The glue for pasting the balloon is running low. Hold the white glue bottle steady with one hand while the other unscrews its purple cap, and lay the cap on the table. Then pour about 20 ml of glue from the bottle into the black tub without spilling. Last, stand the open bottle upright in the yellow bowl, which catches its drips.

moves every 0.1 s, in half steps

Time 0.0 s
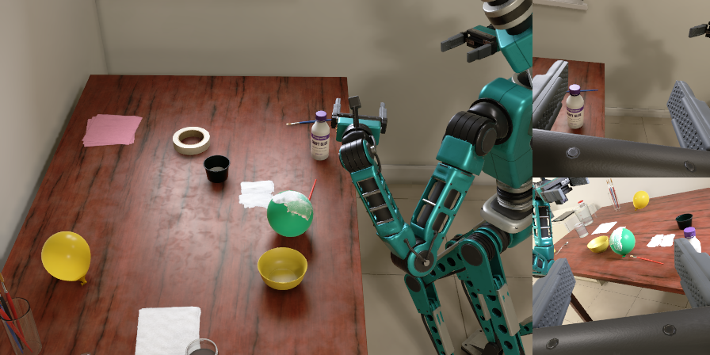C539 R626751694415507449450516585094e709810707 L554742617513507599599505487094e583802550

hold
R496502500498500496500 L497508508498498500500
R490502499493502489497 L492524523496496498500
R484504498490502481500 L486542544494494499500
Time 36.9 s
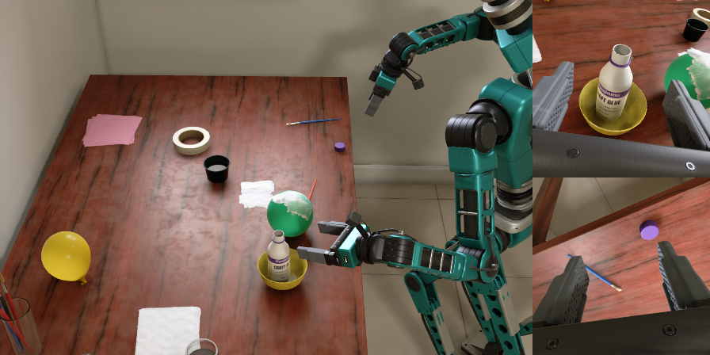C539 R573799700467594506474497403066e656748731 L523787549418530549551500586085e621812553

L508478495
hold
hold
hold
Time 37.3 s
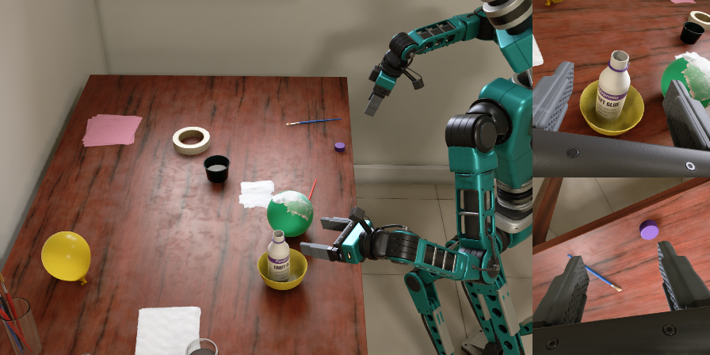C539 R573799700467594506474497403066e656748731 L524784549418530549552500586085e621811551

hold
hold
hold
hold
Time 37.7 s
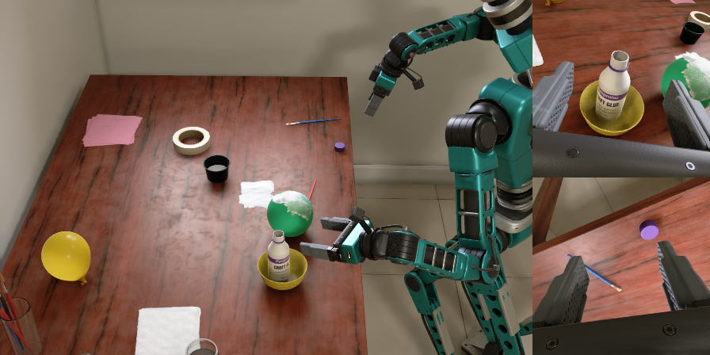C539 R573799700467594506474497403066e656748731 L524784549418530549552500586085e621811551

hold
hold
hold
hold
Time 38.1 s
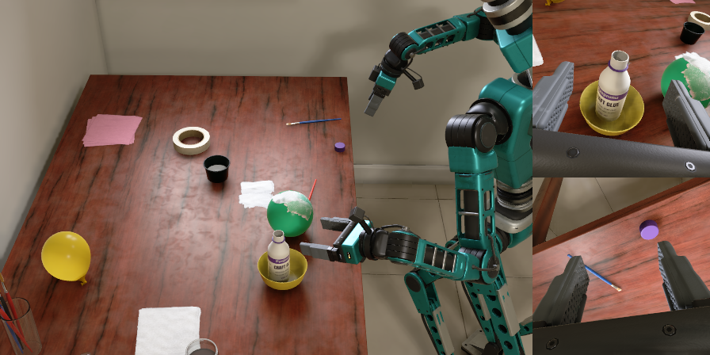C539 R573799700467594506474497403066e656748731 L524784549418530549552500586085e621811551

hold
hold
hold
hold
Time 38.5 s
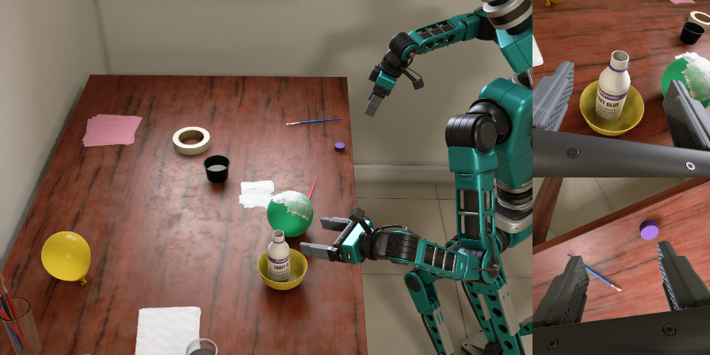C539 R573799700467594506474497403066e656748731 L524784549418530549552500586085e621811551

done
